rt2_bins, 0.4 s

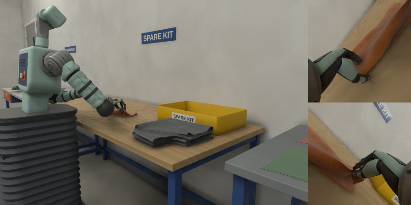R 511 -57 54, 58 0 -81, 81 0 58, 0, tips 12 30 106, 21 42 105, 2 42 107. L 478 153 17, 12 0 -99, -99 0 -12, 44, tips 13 -11 104, 18 -68 105, 4 -68 105. Base. Camera -288 -1369 349, 63 76 -16, 77 -63 0

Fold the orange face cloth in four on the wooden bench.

0 128 128 128 128 128 128 255 128 128 128 128 128 128 128 128 128 130 128 128 128 127 128 163 128 123 128 128 133 128 128 133 128 128 128 128
